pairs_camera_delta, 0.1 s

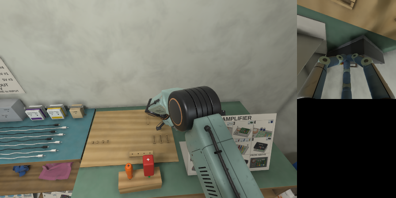R 189 147 861, 65 41 64, -1 -84 55, 0, tips 0 -8 144, 6 5 146, -7 5 144. Base. Camera 762, 0 -75 -66

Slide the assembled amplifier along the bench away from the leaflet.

position x=-13 y=-10 z=-14 rotation rx=-0.1 ry=-0.4 rz=+3.6 grip=+16 thumb thumb_x=+0 thumb_y=-11 thumb_z=+3 index index_x=+8 index_y=+5 index_z=+1 middle middle_x=-10 middle_y=+7 middle_z=+2 | base forward=+0 left=+0 turn_left=+0.0
